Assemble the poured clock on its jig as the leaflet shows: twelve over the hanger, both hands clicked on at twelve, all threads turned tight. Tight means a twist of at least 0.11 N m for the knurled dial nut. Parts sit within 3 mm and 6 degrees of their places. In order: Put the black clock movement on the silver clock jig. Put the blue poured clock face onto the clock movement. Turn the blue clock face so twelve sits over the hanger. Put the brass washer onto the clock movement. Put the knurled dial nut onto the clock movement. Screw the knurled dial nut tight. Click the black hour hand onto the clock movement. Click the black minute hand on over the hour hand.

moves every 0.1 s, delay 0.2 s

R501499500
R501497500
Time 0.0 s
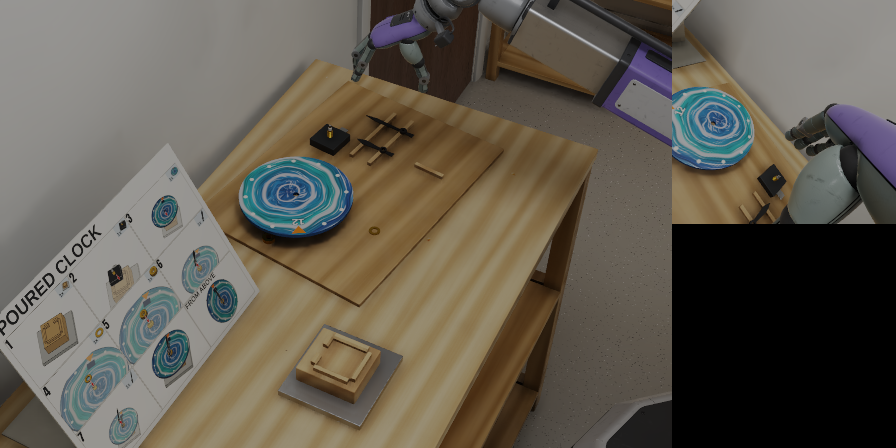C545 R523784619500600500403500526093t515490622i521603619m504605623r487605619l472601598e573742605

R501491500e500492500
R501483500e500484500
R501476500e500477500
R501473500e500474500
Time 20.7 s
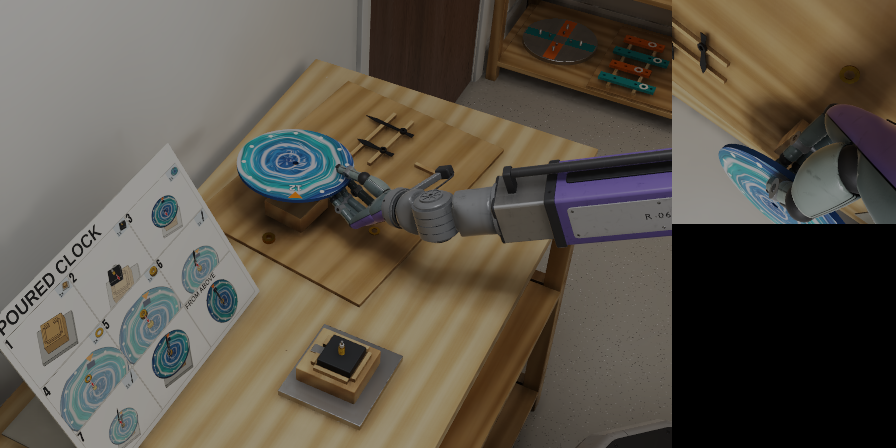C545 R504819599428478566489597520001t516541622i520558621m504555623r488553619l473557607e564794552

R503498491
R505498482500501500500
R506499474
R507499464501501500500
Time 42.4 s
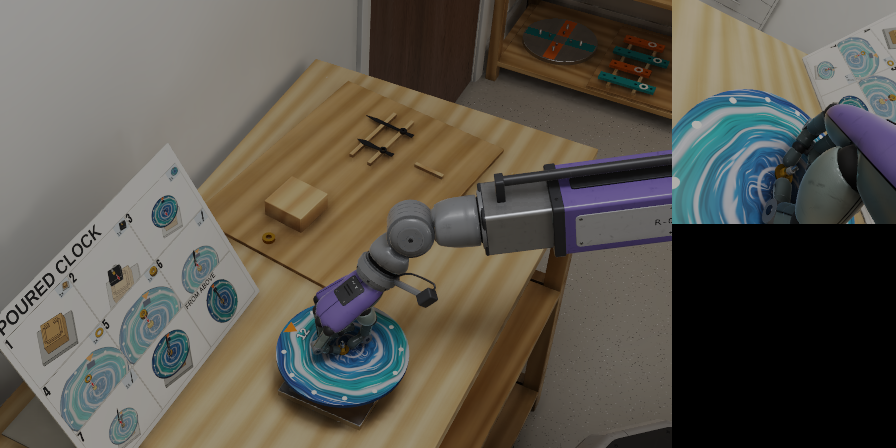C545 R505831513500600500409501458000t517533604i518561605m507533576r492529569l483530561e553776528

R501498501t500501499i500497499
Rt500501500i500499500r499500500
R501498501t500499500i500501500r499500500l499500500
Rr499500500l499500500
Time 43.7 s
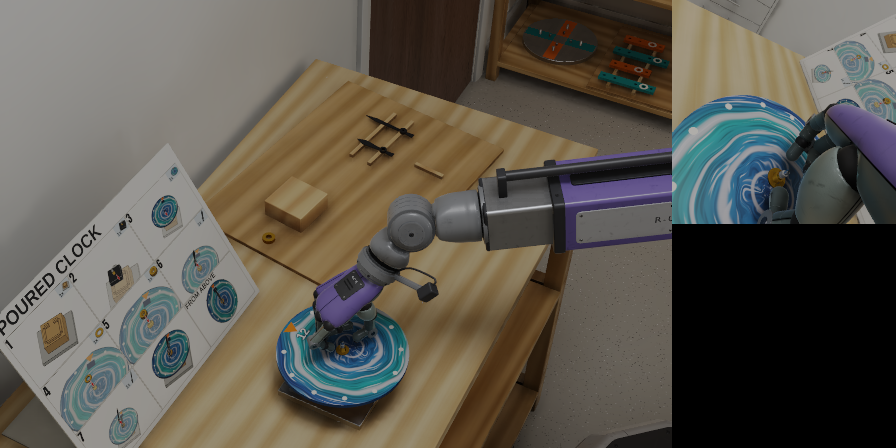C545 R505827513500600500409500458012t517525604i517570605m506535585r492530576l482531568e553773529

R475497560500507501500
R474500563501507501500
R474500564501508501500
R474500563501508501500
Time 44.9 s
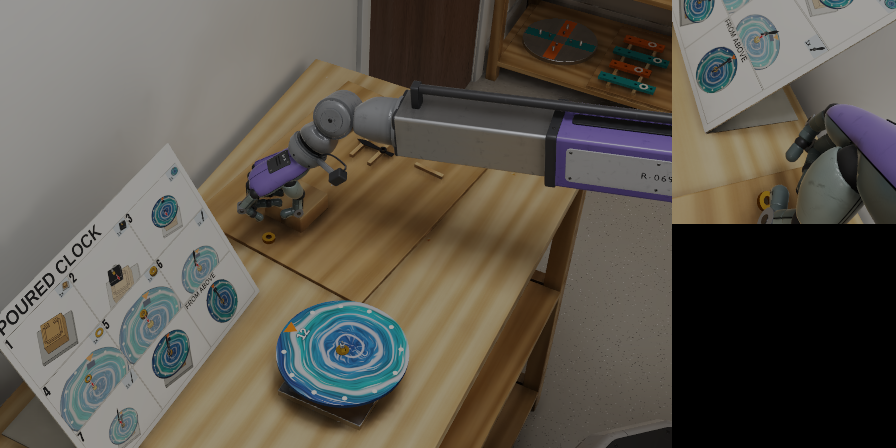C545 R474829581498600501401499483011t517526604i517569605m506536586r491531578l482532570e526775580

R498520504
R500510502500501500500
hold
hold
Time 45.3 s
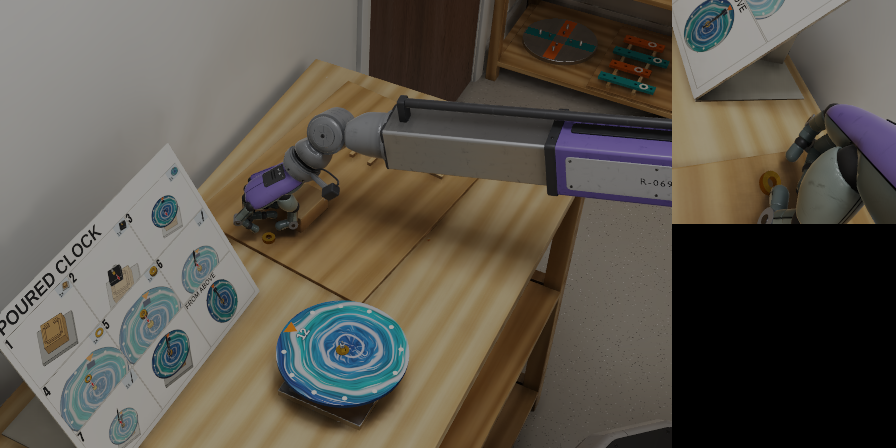C545 R472841585498600501401498483011t517526604i517569605m506536586r491531578l482532570e523786584

hold
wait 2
R501498499
hold
hold
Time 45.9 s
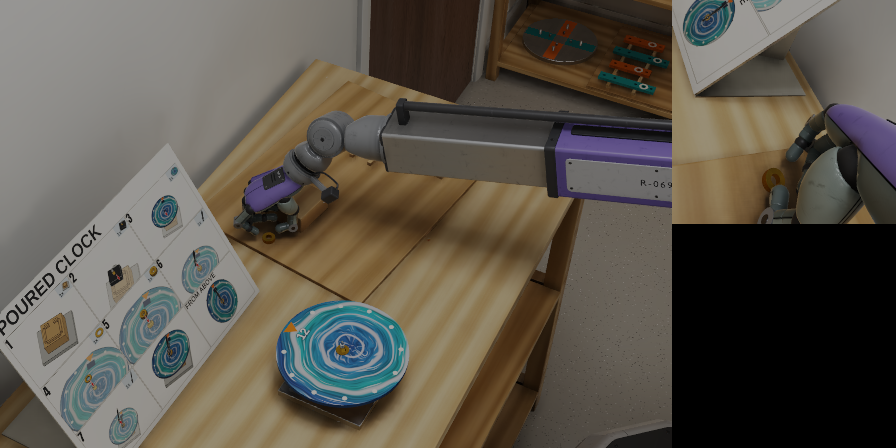C545 R472842586498600501401499484011t517526604i517569605m506536586r491531578l482532570e523787584

R501499500500501500500
R502501500501508501500
R502503500501514501500
R502505500501510500500
R501506501
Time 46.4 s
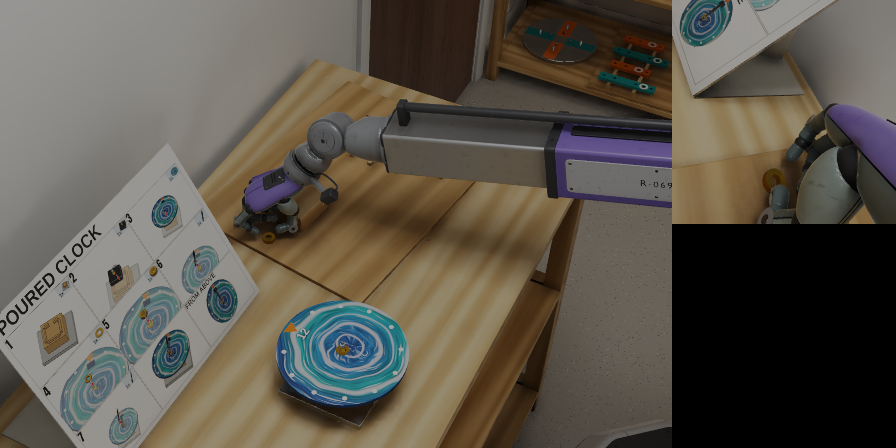C545 R472842585498600502401498489011t517526604i517569605m506536586r491531578l482532570e524787583

R501507501500501500500
R502507500
R502504500
hold
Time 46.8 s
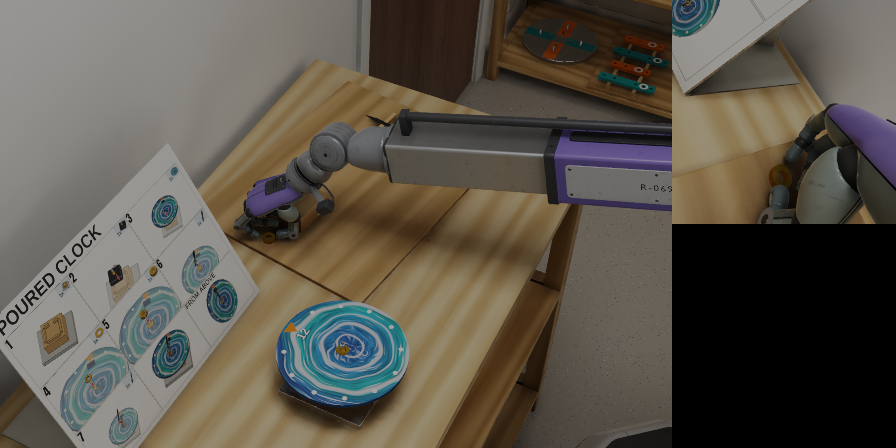C545 R473845585498600502400498498011t517526604i517569605m506536586r491531578l482532570e524790580

Rt501502500i500499500
Rt501505500i501496500
hold
R501501500
Ri500496500
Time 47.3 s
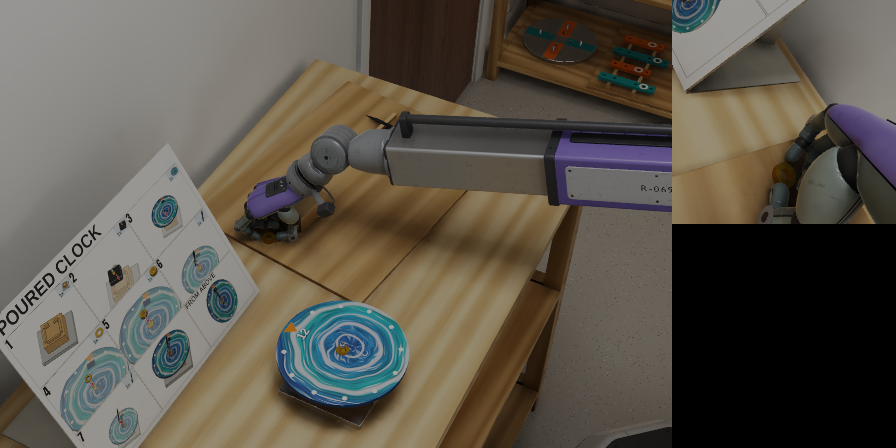C545 R473846585498600502400498498008t518529604i518568605m506536586r491531578l482532570e525791580

Rt500501500i500496500
Rt500502500i500496500
Rt500499499i500499500l501500500
Rt500501498i500498499m500499496r501499496l501499497
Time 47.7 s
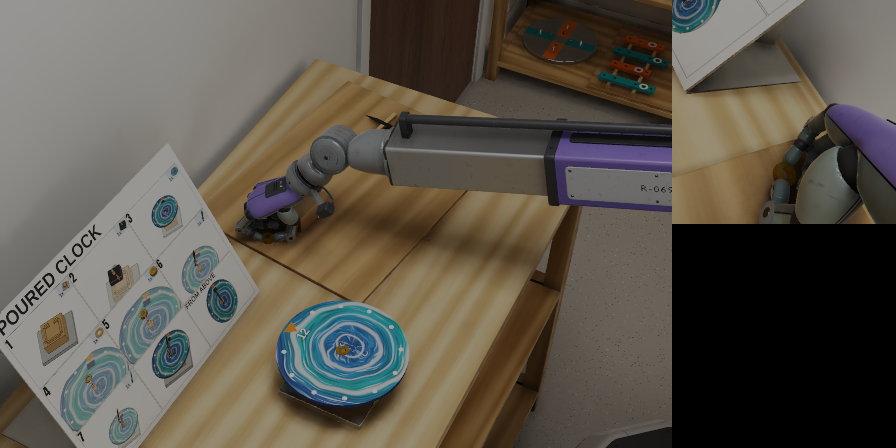C545 R473846585498600502400498498004t518531604i518564604m506536586r491531578l482532570e525791580

R502498501m500498496l502499496
R502493501t500504499i500496499m500498496r500499496
R501484500m500498496r500499496l502500496
R501479500m500498496r500499496l501499496
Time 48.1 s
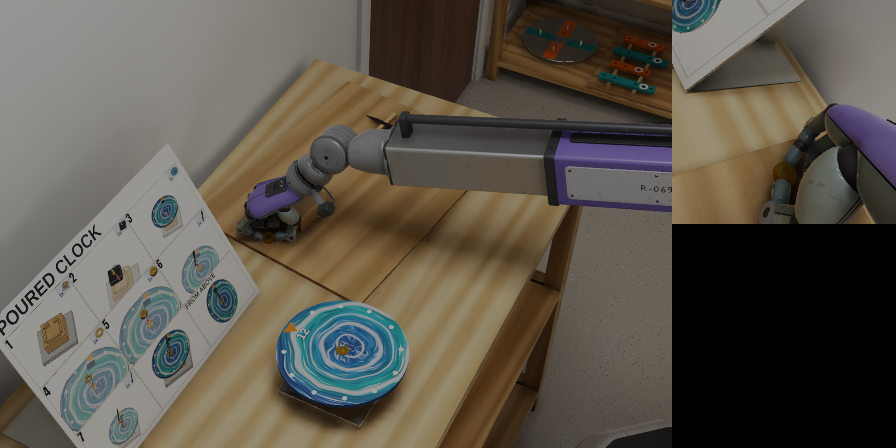C545 R473846586498600502400498498003t518531603i518564604m506535583r492530575l483531567e525790580

R501484500i501497499m500499496r500499496
Rt501504498m500499496r500499496l500500497
Rr500499496
Rm500500497r500500496
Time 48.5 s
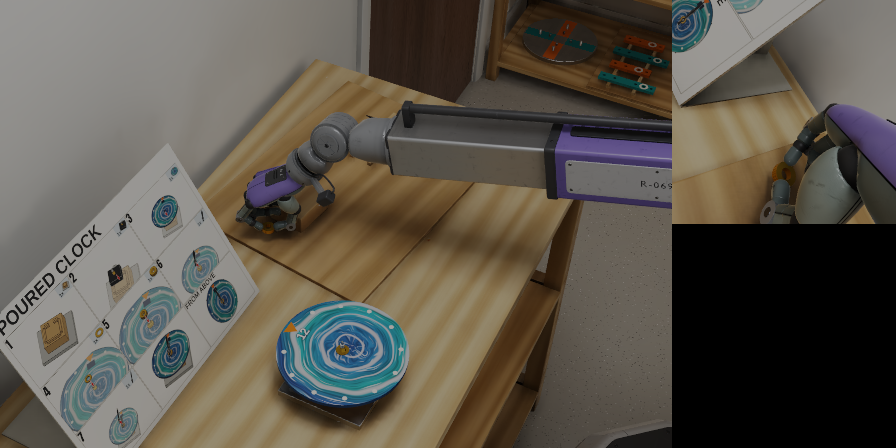C545 R473839585498600503400498498001t517531604i518563604m506533579r492529572l483530563e525785580

R501498500
R502492499
R503483496
R505469491500498500500m500500499r500500497l501500500
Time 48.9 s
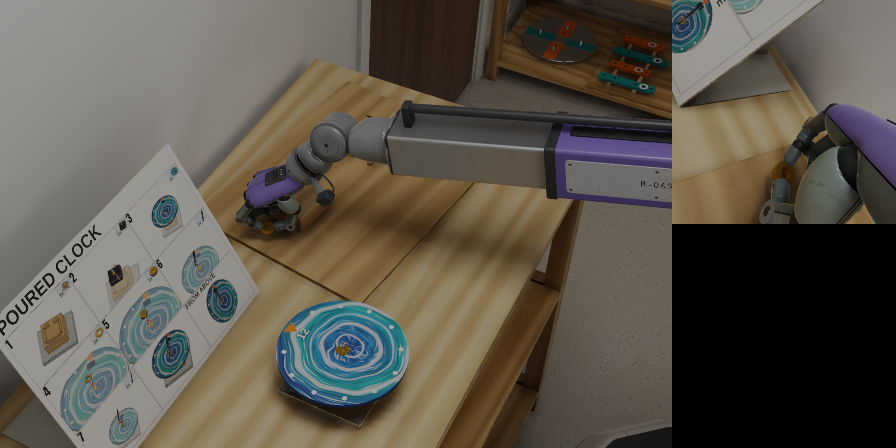C545 R473839585498600502400498498001t518532604i519563604m506533575r492529568l483531560e525785580

R507459485500494500500
R511463476500483500500
R514474468500473500500
R515487466499468499500
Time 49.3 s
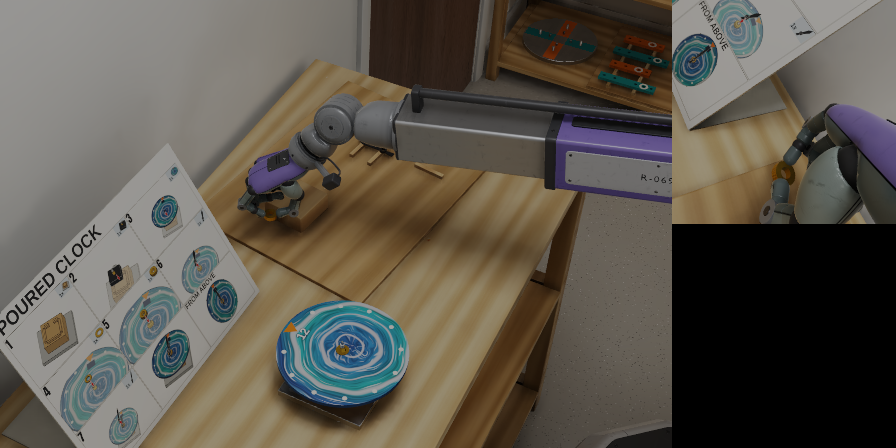C545 R475826581498600503400498492001t518532604i519563604m506533575r492529567l483531560e527775578

R514495467499467499500
R514499468499466499500
R514499468499467499500
R514500468499466499500
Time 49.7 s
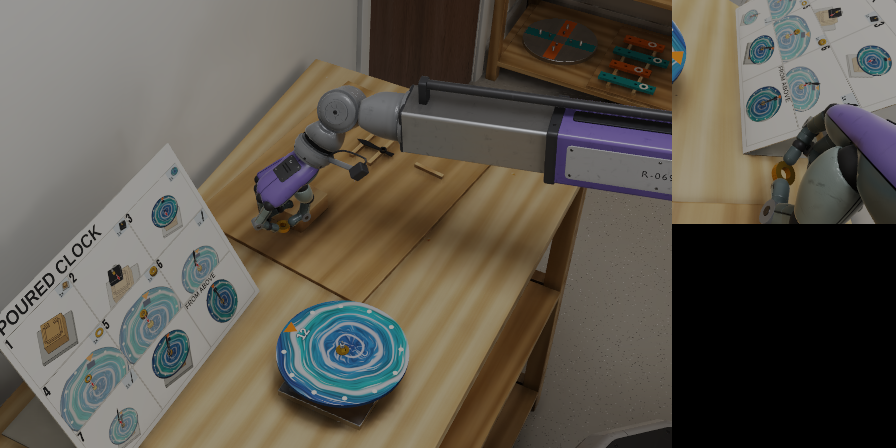C545 R481821567498600502414499449001t518532604i519563604m506533575r492529567l483531560e528769575

R514500468499466499500
R514500468499467499500
R514499468499467499500
R514499469499467499500
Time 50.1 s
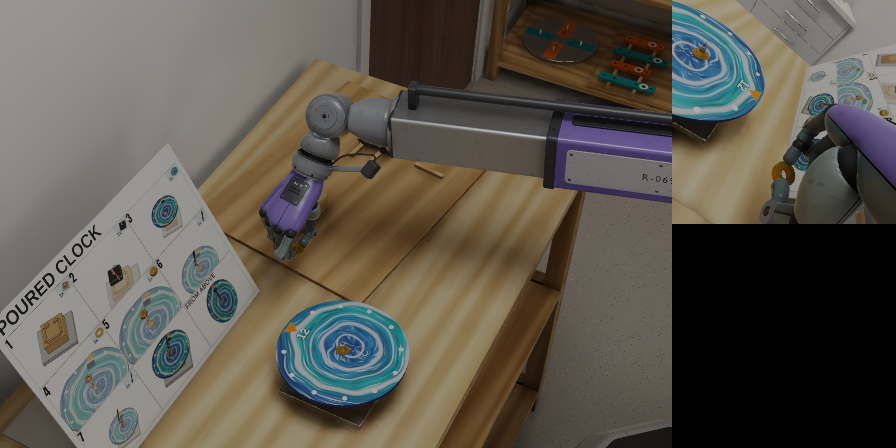C545 R487822553498600501448500415001t518532604i519563604m506533575r492529567l483531559e524769572

R514499468500466499500
R514499468500466499500
R514500468500467499500
R514500467500467499500
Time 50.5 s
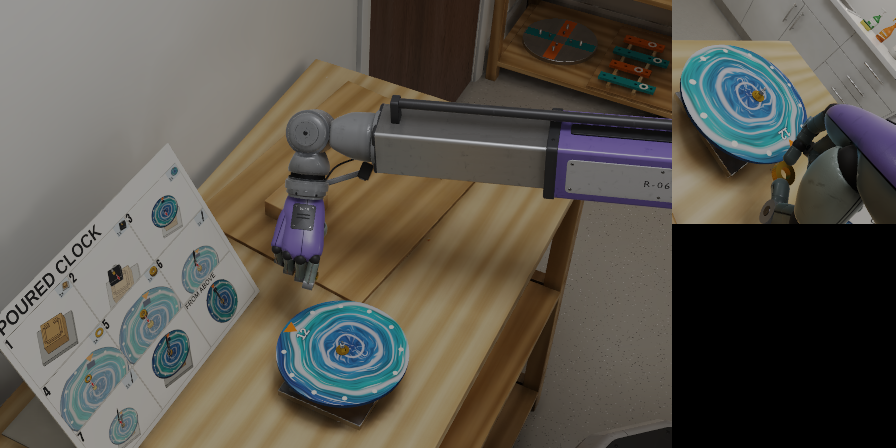C545 R493821540498600501494501400001t518532604i519563604m506533575r492529567l483531560e517769563

R514499468500467499500
R514499468500467499500
R514500468500467499500
R513501470500469499500
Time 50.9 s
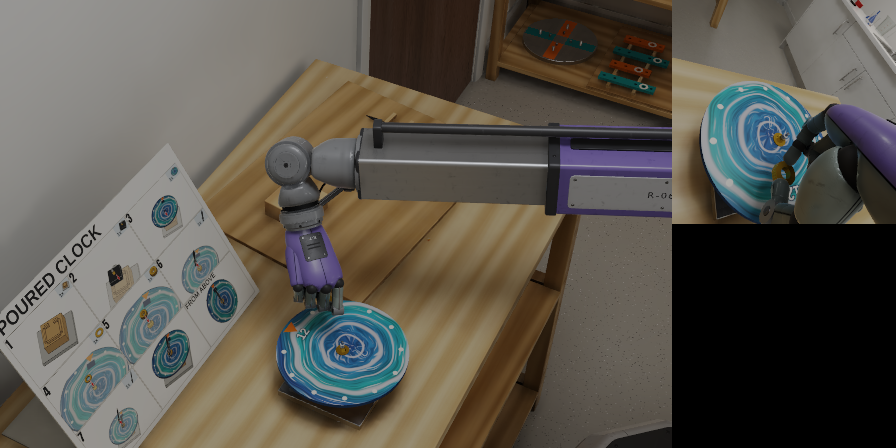C545 R498821526498600500540501408001t518532604i519563604m506533575r492529567l483531559e510769549

R512502474500473499500
R509504481501481499500
R506506488500489499500
R503504495
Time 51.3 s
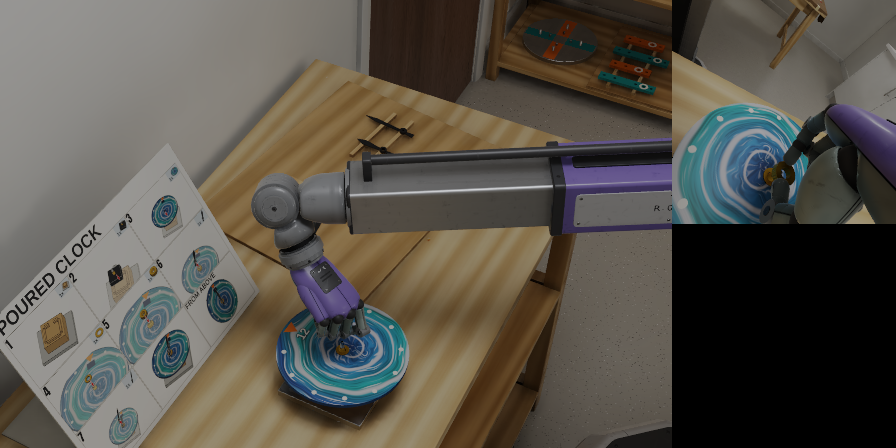C545 R503822514499600500574501432001t518532604i519563604m506533575r492529567l483531559e506769532

R502501499500499500500
hold
hold
hold
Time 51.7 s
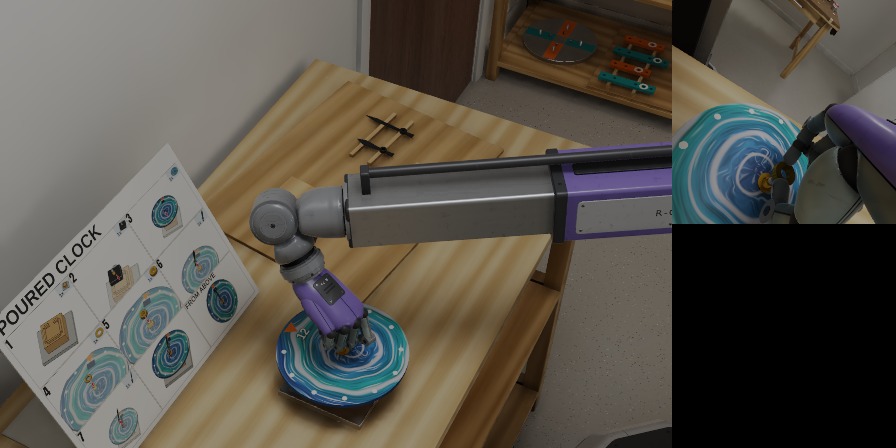C545 R504824512499600501578501437001t518532604i519563604m506533575r492529567l483531559e506771527

R501501501
R500503501
R500504501
R501504501
R502505501
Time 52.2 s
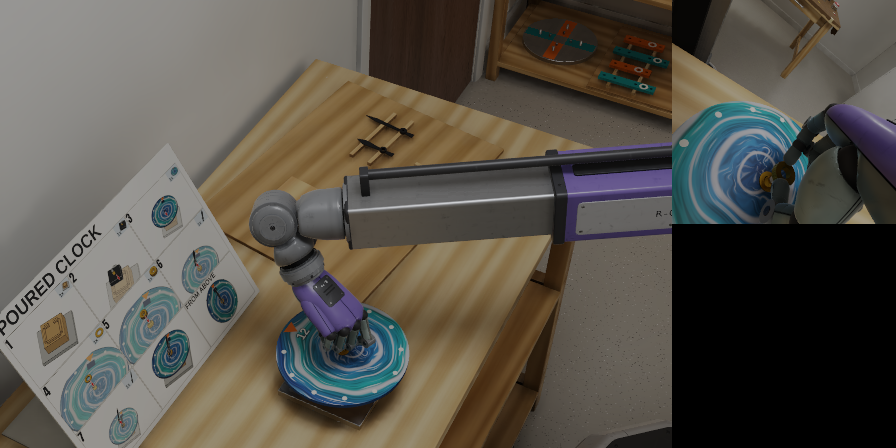C545 R504825512499600501578501437001t518532604i519563604m506533575r492529567l483531559e506772527

R501505501
R501504501
R501502501
R501501501
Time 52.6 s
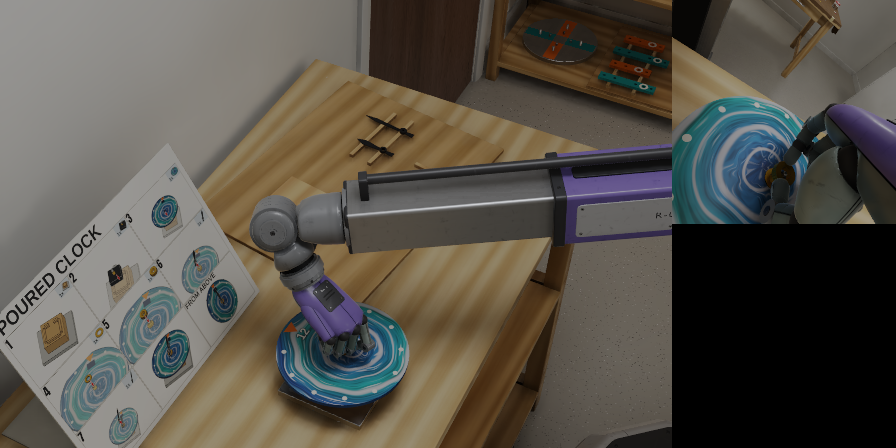C545 R504828512499600501578501437001t518532604i519563604m506533575r492529567l483531559e506774527

R501501501
R501501501
hold
R502500500
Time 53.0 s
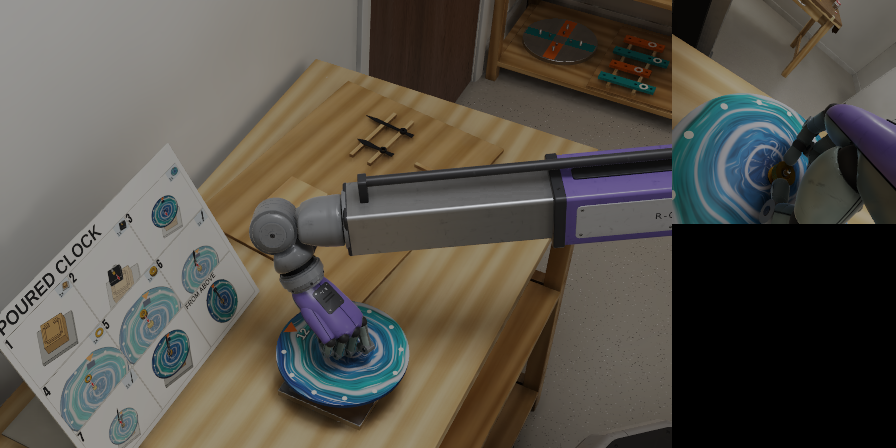C545 R504829512499600501578501437001t518532604i519563604m506533575r492529567l483531559e506775527

R502501500
hold
R501499501
hold
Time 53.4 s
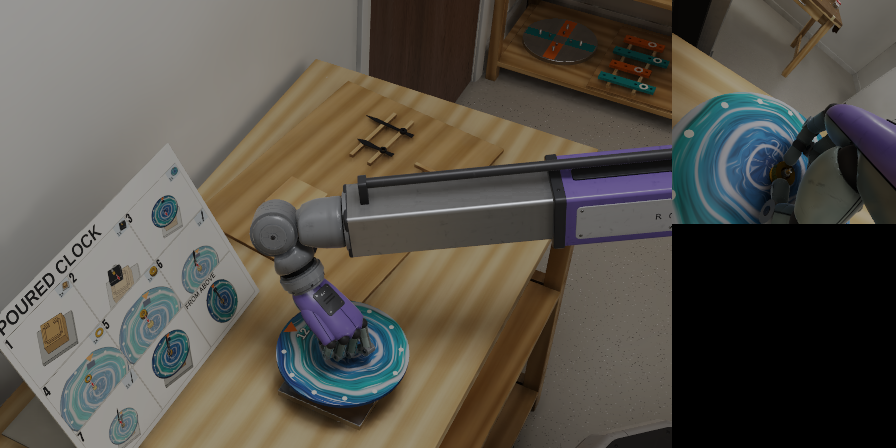C545 R504830512499600501578501437001t518532604i519563604m506533575r492529567l483531559e506776527

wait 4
R502499501
hold
hold
R502499501500514500500
R502498501499529500500
R502498501499543500500
R501499502499552500500
R501499502499557501500
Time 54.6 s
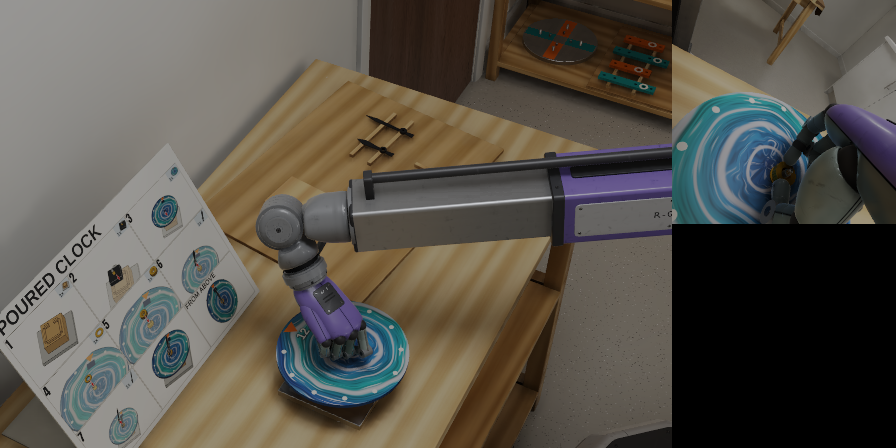C545 R504830512500600501564501423001t517532604i519563604m506533575r492529567l483531559e509776531

R502499502500558501500
R502498502500559501500
R502498502499558501500
R502499502500557502500
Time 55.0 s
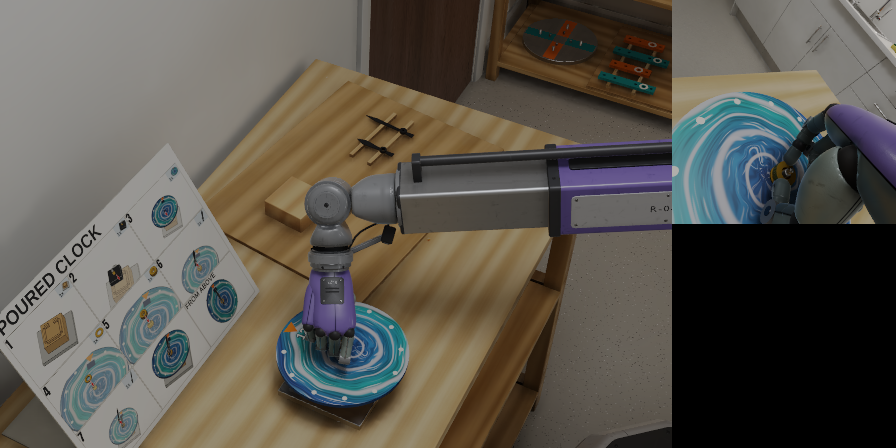C545 R504830513501600501491501400001t517532604i519563604m506533574r492529567l483531559e528776539

R502499502500558502500
R502499502500555502500
R502499502500552501500
R502499501501551501500
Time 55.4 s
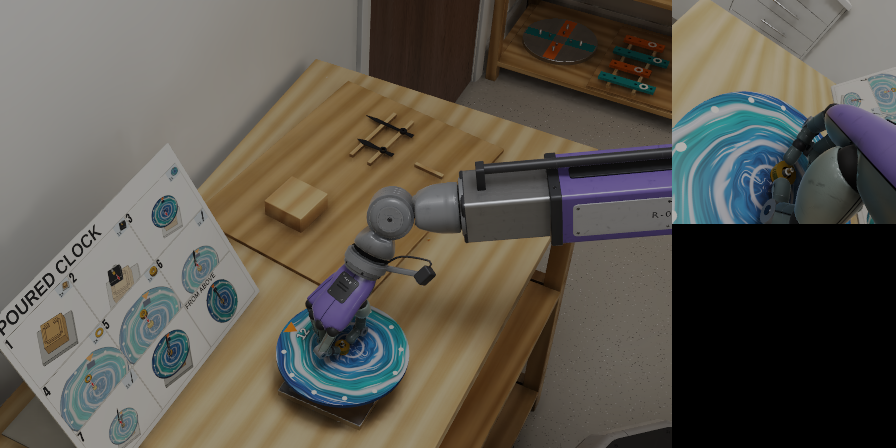C545 R504830513501600500420501440001t518533603i519564605m506533575r492529567l483531560e549775532

R502499501501550501500
R502499501501551501500
R502499500501554501500
R502499500501557501500
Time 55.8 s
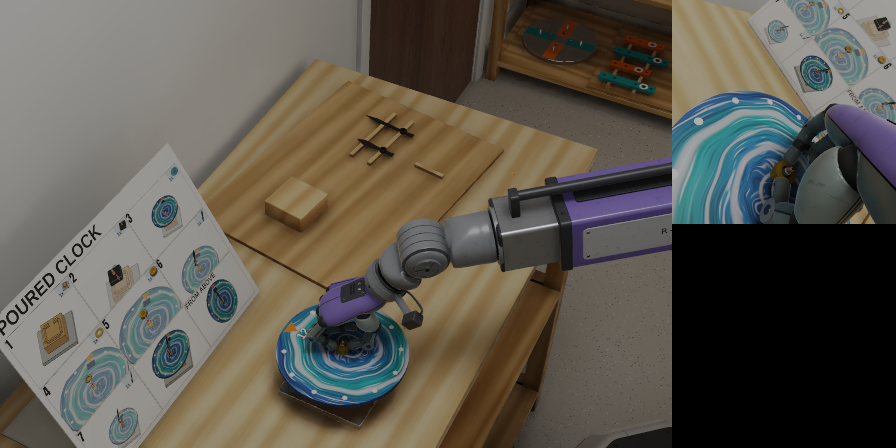C545 R505830513501600499400502510001t518533603i519564605m506533575r492529567l483531560e557775517

R502499500502558501500t501502500i500495498
R501499501502558500500
R501499500501558500500
R501499500501557500500
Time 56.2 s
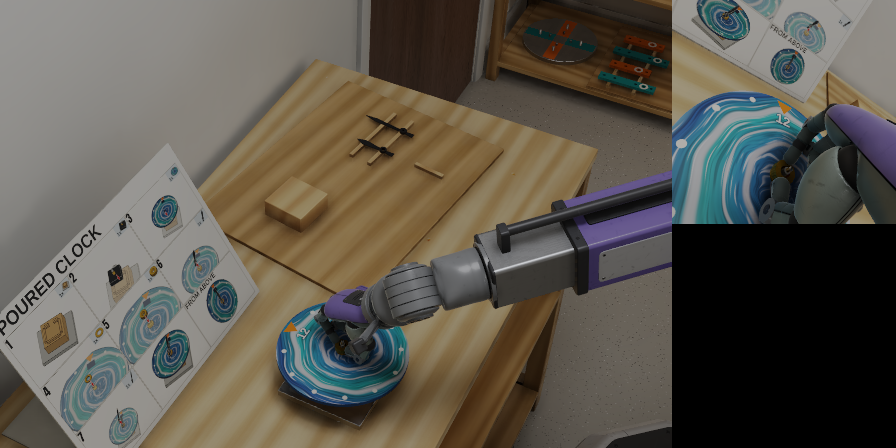C545 R505830513500600499438501578001t519533603i519564605m506533574r492529567l483531560e550775500

R501500500500558499500
R500500500500554499500
R500499501500544499500
R500499501500531499500
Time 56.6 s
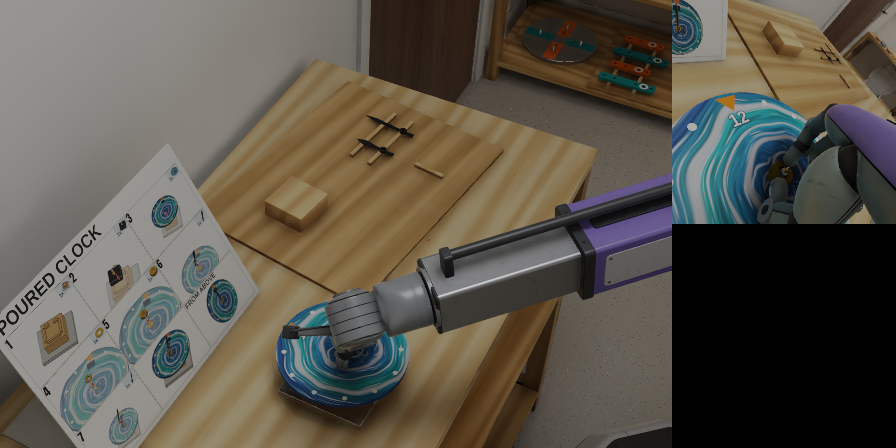C545 R506830512499600500517501599001t520532604i518562604m506533574r492529567l483531560e529776492

R501499501500516499500
hold
hold
Rt499503499i500499500
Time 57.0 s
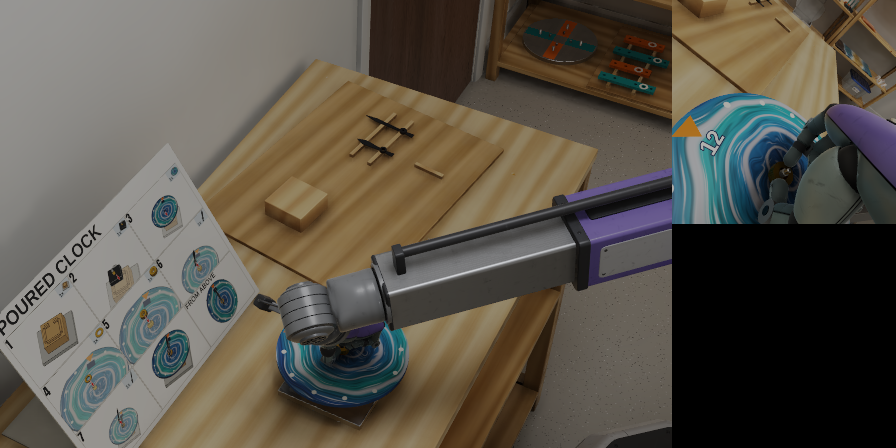C545 R505830512499600501559500580001t519531605i518562604m506533574r492529567l483531560e517776493

R500499501499499500500t500501499r500500499
Rt500499500i500501500r500500499l499500500
R501499501500496500500r499500500l499500500
R501499501500485500500t500498500i500501500r499500500l501500500
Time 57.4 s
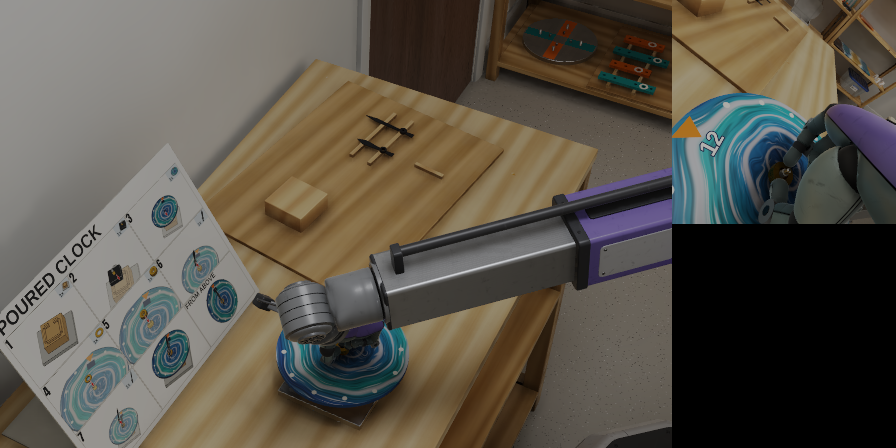C545 R505829512500600500559500581001t519532605i518562604m506533574r492529567l483531560e516776493

R501499501500472500500i500501500r500500501l501500500
R502499502500458500500t500497500i499503500r501500500
R502499502500448500500
R501498502500444501500r500500499
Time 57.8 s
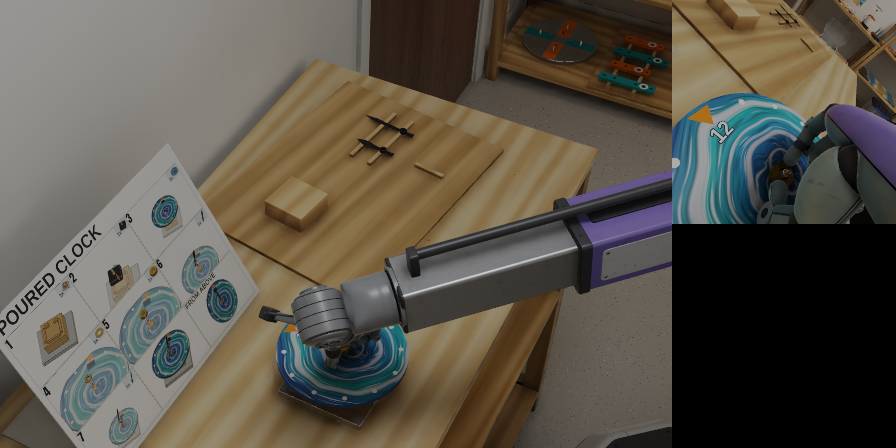C545 R505830512500600500534500594003t519530605i518563604m506533574r492529568l483531559e522776492

R501498501500444501500i500501501m500501503r499500503l500500502
R501498501500443501500t499501500i500501501m500502505l500501505
R501499502500442501500m500502506l500500505
R500499502499443501500m500503505r500501503l500500506
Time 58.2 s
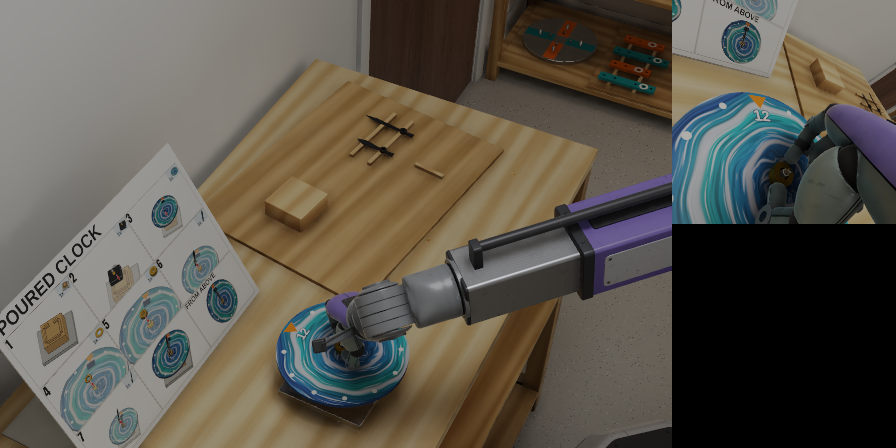C545 R505830513501600500455501589007t519527605i518566604m507533576r492529569l483531560e542775495

R500499502499443501500m500501503r500501503l500500505
R500498502499446502500m500501503r500501503l500500505
R500498502499449502500m500501503r500501503l500501502
R499498501498450501500r500501503l500501502
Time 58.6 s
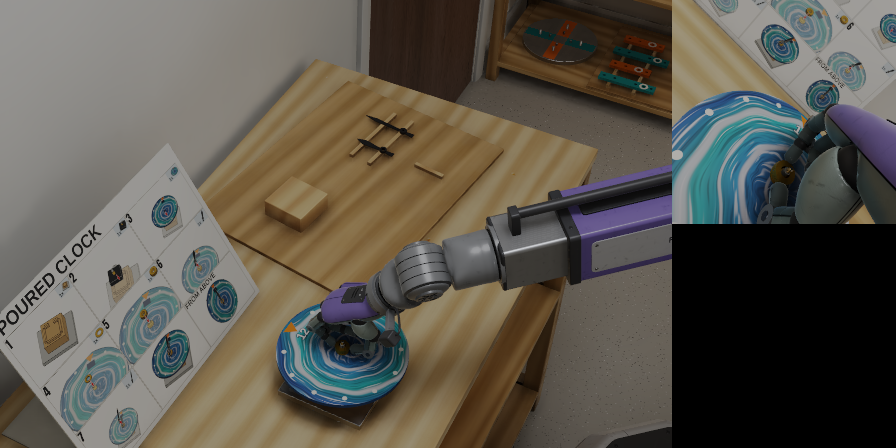C545 R505830513502600501404501527008t518528605i518567605m507536581r492530574l482531566e556775510

R499498501498449501500m500501502l500501502
R499498501498447501500m500500502l500501502
R499498501498445500500l500501502
R499498500498443500500l500501502
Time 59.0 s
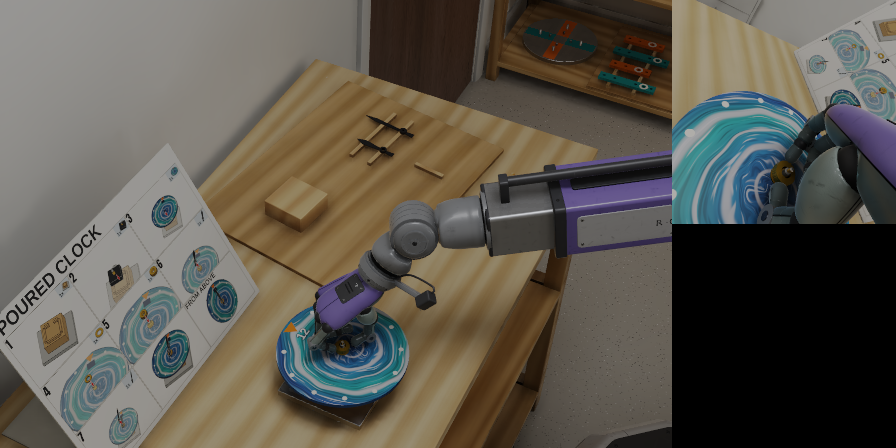C545 R505830513500600502410501455008t518528605i518567605m507537584r492531577l482531569e554775527

R499498500499442500500m500500502
R499498500499443499500
R500498500499443499500
R500498500499442499500
